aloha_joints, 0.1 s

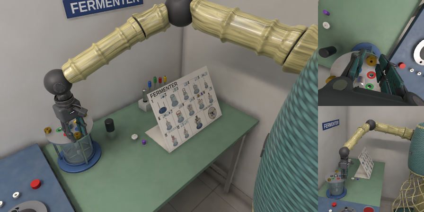R joints 101 10 60 77 -71 -67 -113, 831 89 208, 0 -1 -100, 12 99 -1, 38. Torso joints 749. Base. Camera 208 408 784, 46 -66 -59, -83 -56 -2
[1.768, 0.170, 1.053, 1.344, -1.248, -1.165, -1.971, 0.34, 0.749, 0.000, 0.000, 0.000]

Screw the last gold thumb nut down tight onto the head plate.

[1.766, 0.171, 1.056, 1.343, -1.250, -1.166, -2.049, 0.34, 0.749, 0.000, 0.000, 0.000]
